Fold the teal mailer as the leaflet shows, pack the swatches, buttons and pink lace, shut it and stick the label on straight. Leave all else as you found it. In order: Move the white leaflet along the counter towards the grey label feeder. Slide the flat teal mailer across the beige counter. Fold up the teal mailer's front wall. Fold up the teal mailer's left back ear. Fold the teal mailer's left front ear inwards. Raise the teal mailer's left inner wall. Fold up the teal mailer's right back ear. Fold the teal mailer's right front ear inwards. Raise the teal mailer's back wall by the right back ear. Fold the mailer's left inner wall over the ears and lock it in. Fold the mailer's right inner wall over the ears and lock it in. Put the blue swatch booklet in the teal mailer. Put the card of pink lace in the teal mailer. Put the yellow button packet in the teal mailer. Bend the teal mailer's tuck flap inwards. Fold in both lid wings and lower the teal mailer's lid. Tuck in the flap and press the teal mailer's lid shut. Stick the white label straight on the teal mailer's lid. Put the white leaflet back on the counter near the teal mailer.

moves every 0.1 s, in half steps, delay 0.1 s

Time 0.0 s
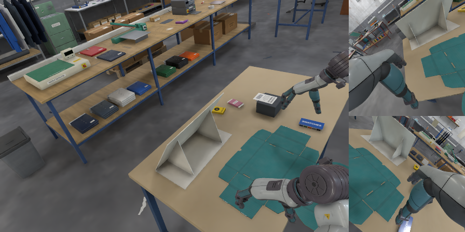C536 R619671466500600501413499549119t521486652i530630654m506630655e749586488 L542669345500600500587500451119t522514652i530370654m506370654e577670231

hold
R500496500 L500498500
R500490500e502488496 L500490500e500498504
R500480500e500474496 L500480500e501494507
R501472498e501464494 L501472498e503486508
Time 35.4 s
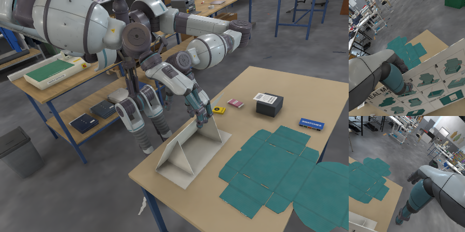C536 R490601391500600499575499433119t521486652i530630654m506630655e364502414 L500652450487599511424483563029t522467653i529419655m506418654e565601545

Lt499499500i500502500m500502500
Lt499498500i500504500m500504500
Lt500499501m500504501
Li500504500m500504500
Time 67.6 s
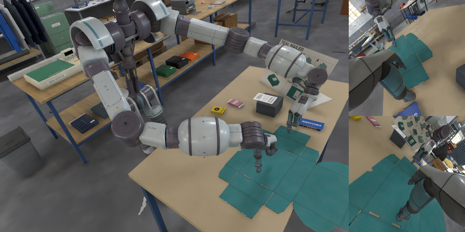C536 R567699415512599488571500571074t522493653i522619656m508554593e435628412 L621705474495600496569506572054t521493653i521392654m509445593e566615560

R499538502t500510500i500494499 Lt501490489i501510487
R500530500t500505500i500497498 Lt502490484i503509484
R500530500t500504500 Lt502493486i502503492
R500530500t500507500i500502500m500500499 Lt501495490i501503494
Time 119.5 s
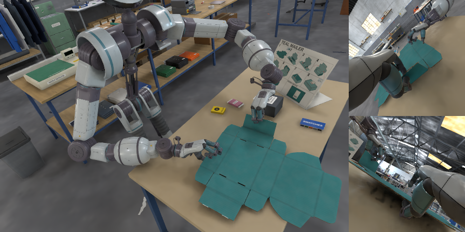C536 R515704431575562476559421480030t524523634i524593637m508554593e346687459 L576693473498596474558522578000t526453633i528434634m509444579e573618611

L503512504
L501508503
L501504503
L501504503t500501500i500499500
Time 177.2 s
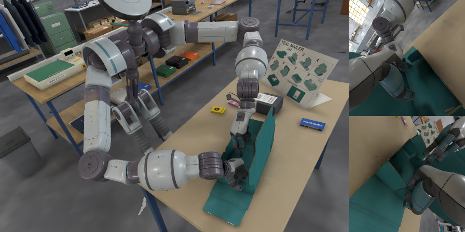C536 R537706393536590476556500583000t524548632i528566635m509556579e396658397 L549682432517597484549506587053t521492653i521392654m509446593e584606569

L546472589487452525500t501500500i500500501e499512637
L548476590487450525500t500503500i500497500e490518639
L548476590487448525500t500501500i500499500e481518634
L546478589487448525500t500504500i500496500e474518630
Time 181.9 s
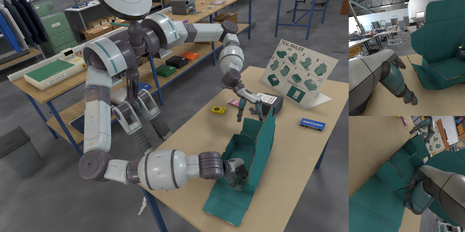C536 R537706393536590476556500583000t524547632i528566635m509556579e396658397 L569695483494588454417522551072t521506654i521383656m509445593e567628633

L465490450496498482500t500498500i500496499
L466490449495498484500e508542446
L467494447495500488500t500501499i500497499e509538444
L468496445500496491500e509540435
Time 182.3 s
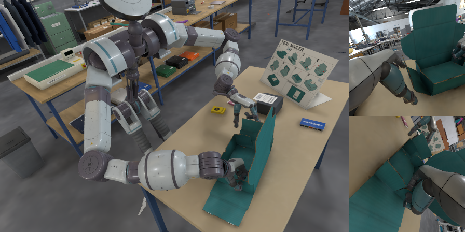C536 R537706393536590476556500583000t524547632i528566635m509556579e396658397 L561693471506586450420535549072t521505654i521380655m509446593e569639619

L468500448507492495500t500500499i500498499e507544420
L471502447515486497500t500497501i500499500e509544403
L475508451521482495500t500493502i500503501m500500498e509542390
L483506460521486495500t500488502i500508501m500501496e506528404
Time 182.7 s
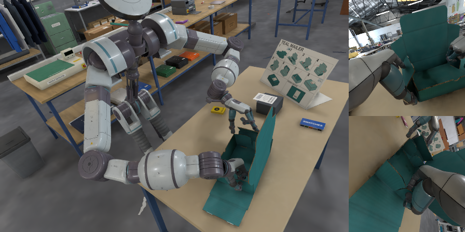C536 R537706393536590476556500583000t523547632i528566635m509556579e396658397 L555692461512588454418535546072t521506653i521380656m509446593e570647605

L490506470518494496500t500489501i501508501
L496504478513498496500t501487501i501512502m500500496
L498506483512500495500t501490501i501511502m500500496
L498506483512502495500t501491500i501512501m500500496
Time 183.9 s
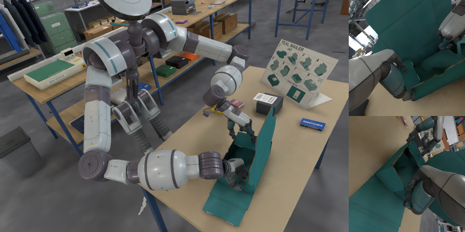C536 R537706393536590476556500583000t523548632i528566635m509556579e396658397 L552695452514599490420517558050t520491654i522396656m509446580e574646579

L515506519504540506500t500503500i499496499m500500507
L521508520501548503500t499513499i499488499m500502510
L526508520497554501500t499506499i499495499m500501509e509450583
L529508517495550502500t499506499i499494499m500499507e506450575
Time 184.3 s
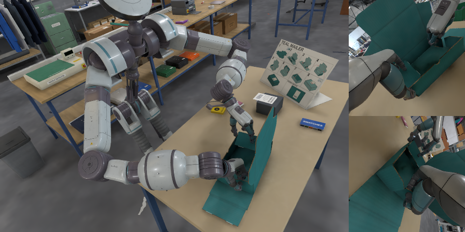C536 R537706393536590476556500583000t523548632i528566635m509556579e396658397 L554696455510599489440515579054t522493654i522391655m509446586e576640589

L528506512493546501500i500496499e506456559
Rt504515493 L525508504493540501500t500503500
L523506498493536501500t500497500i500502500
L525504495493534501500t500495501i500505501m500500499
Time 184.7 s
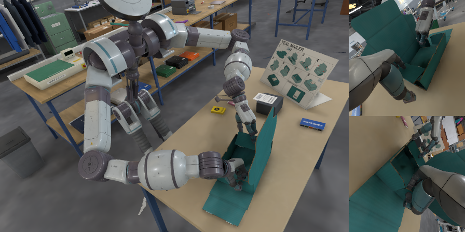C536 R537706393536590476556500583000t523548632i528566635m509556579e396658397 L558697457506598482471519594063t521499653i521384654m509446593e577631601

L525502495490534502500t500491500i500510501m500500497
L521504495492532503500t501487500i501514501m500501496
L520504497493528501500t501488500i501512500m500500496
L516504495493524501500t500487500i501515500m500500496
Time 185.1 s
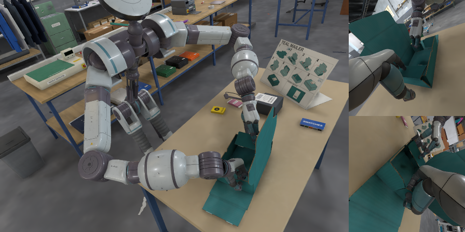C536 R537706393536590476556500583000t523548632i528566635m509556579e396658397 L562697456501597476495524597051t521489653i521392655m509446590e579624604

L513504496494520504500t500495500i500509500m500500496e513452484
L512504495494518504500t500499500i500506500m500500496
L513504496494518504500t500504500i500499500m500500506e508466484
L513504496495516502500i499501500e502498492
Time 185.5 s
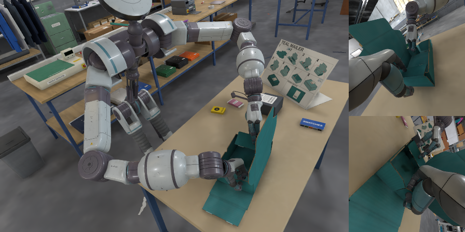C536 R537706393536590476556500583000t523548632i528566635m509556579e396658397 L564697454496595470513530594037t522480653i522400655m509446585e581614600

L513504493495516502500i499501499e494534499
L511504492494518504500t500499500i500501500e487558507
L512502490494520504500t500494499i501505499m500500499
L510504489494520499500m500500497
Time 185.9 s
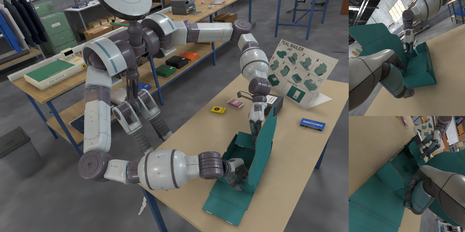C536 R537706393536590476556500583000t524548632i528566635m509556579e396658397 L566697453491594467524534591040t522483653i521400655m509446592e580620600

L506502488496520494500t500493500i500505500m500500496
L502502483505518489500t500495500i500505500m500500496
L496502478517514484500t500495500m500500497
L492504476526510480500t500503500i499500500m500500505e522440435
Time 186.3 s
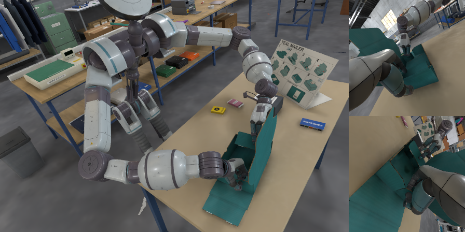C536 R537706393536590476556500583000t524548632i528566635m509556579e396658397 L566697450491595469540532586028t522474653i522407654m509446588e580625594

L491506478532504481500e522432426
L492510480534500482500i500499501e517438423
L493512483536500483500e511444422
L495512484535500484500t500499500
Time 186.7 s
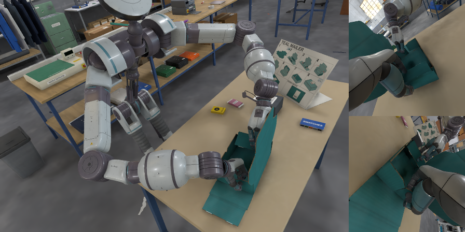C536 R537706393536590476556500583000t523548632i528566635m509556579e396658397 L565698447503600491545506589032t522478653i521405655m509446593e584611578

L497518489536498483500t500493499i501506499m500500498
L499522493532498482500t500492499i501508499m500501496
L502526496527498487500t500490499i501509499
L504526502523496490500t500492500i501508500m500500496
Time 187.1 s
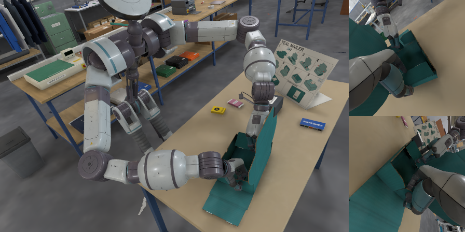C536 R537706393536590476556500583000t523548632i528566635m509556579e396658397 L564698445514599510544485588033t521478653i521404654m509446591e584606567

L505522503518496491500t501492500i501508500m500500497
L508526506514496494500t501490499i501509500m500500497
L509528509513496496500t501489498i501510499m500499497
L509530509513498496500
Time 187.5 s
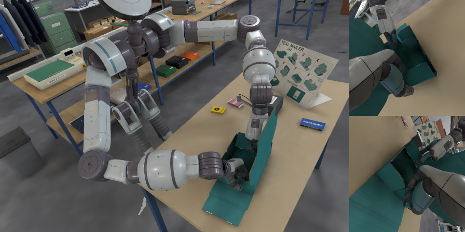C536 R537706393536590476556500583000t523548632i528566635m509556579e396658397 L564699444518596519541475587033t521479654i521405654m509446587e583604560

Lt501487498i501512500m500499498
Lt501485498i501512500m500500498
L510528512i501513500m500500498
Lt502483497i502514499m500500498
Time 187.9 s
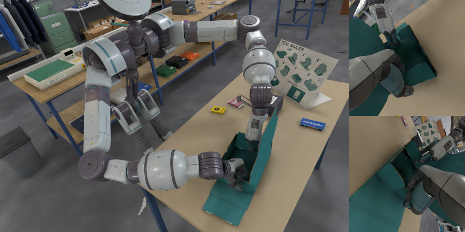C536 R537706393536590476556500583000t523548632i528566635m509556579e396658397 L563699444518596520541474587034t521479654i521405654m509445584e583603560

L511528510508498497500i502516499
L510524512502498501500t502482497e501502507
L510520512493500505500i502517498m500500501e502508526
L510514512484500510500t502482497i502519498
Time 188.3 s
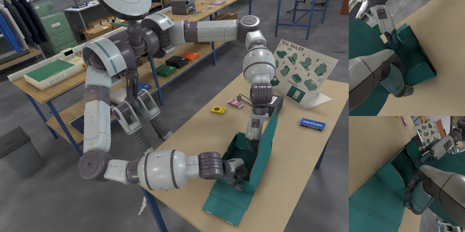C536 R537706393536590476556500583000t523548632i528566635m509556579e396658397 L564699445516597516542478588032t521476653i522404654m509445582e583604564

L511508510477502513500t502482497i503520497
L510500507475502514500t502483497i503522497
L507494504476502512500t502483497i503523496
L504494500483502507500t501482496i502525495
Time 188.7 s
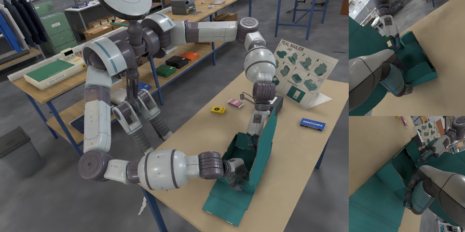C536 R537706393536590476556500583000t524548632i528566635m509556579e396658397 L565700446508600501545496589029t521473653i522403655m509445583e584610574

L502496496497500501500
L498502490513500493500t501479495i502526495m500500498e502476465
L497508487524500488500t502478495i503527495
L497512489531500484500t502476495i503527495m500500497
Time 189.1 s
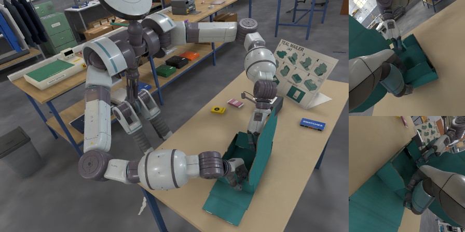C536 R537706393536590476556500583000t524548632i528566635m509556579e396658397 L565699446507600499546498589030t521474653i522404655m509445583e584610574

L499516493531498484500t502474494
L502516496525498486500t502472493i503526494
L505518503522498489500t502469492i504525495
L507522508519496489500t502469492m500499500
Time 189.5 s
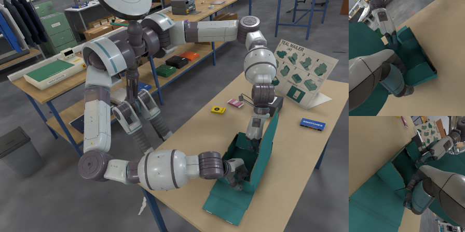C536 R537706393536590476556500583000t523548632i528566635m509556579e396658397 L564700444517597516545478587031t522478654i522407654m509445580e583604561

L507524508518494491500t502469492i504526495
L508528511520494492500t502468492i504528495
L508530511521496490500t503467491i504531493m500500499
hold
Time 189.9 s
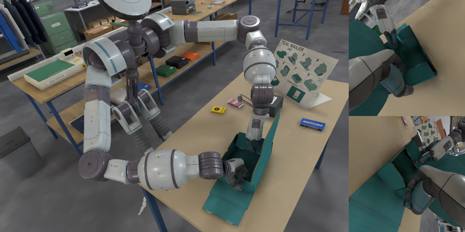C536 R537706393536590476556500583000t523548632i528566635m509556579e396658397 L564700444518597519543475587032t521477654i522406654m509444580e583604560

hold
L510524512513498497500e498494486
L511520514504498502500e501498503
L509514514494498504500
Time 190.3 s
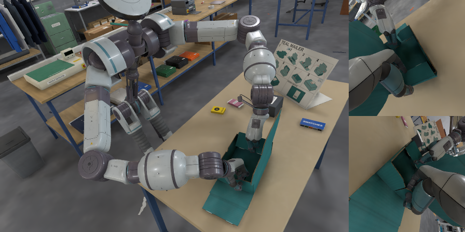C536 R537706393536590476556500583000t523548632i528566635m509556579e396658397 L564700445516597516544478587031t521476653i522406654m509444579e583604563

L509508514486498506500
L508504511481498511500
L507498508476498512500t504473493
L504492505470500514500
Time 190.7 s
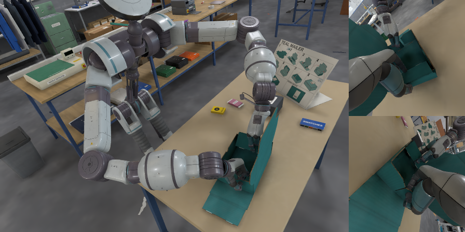C536 R537706393536590476556500583000t523548632i528566635m509556579e396658397 L565700446510599505544491589028t520471652i522403655m509444579e584608571

L504488505469500516500
L504490502476498512500t503471493
L501494498484498505500
L497498492498498499500e503488495
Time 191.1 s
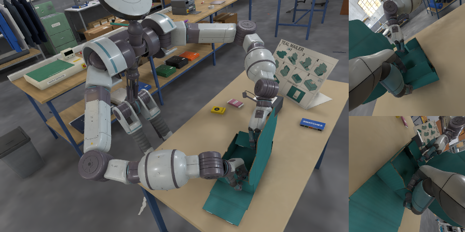C536 R537706393536590476556500583000t524548632i528566635m509556579e396658397 L565698447500599486544512589031t521474653i522403655m509444579e583615583

L494502486514498494500
L493506483524500488500
L494512486529500483500i504531493
L495518488532500482500t504466492i504528494
